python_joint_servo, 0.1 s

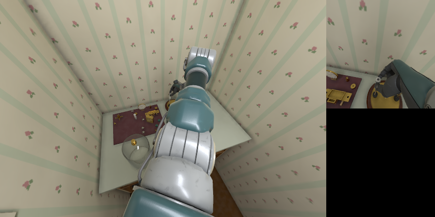R joints -2 97 -85 63 85 36 90, 220 -762 180, 45 17 -88, 43 -90 4, 3, tips 17 34 124, 17 59 125, 7 45 63, -10 43 56, -22 42 51. Torso joints 911. Base. Head -73 49. Camera 74 -83 790, 20 -63 -75, -95 -30 0
arm.servo_j([-0.038, 1.700, -1.486, 1.103, 1.487, 0.621, 1.564])
arm.gripper.move(0.003)
arm.move_thumb(0.017, 0.034, 0.124)
arm.move_index(0.017, 0.059, 0.125)
arm.move_middle(0.007, 0.045, 0.063)
arm.move_ring(-0.010, 0.043, 0.056)
arm.move_little(-0.022, 0.042, 0.051)
torso.move(0.911)
base.move(0.000, 0.000, 0.000)
head.move(-1.266, 0.850)

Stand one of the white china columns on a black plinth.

arm.servo_j([-0.039, 1.683, -1.485, 1.086, 1.487, 0.621, 1.564])
arm.gripper.move(0.000)
arm.move_thumb(0.018, 0.050, 0.119)
arm.move_index(0.019, 0.044, 0.119)
arm.move_ring(-0.010, 0.042, 0.057)
arm.move_little(-0.021, 0.042, 0.051)
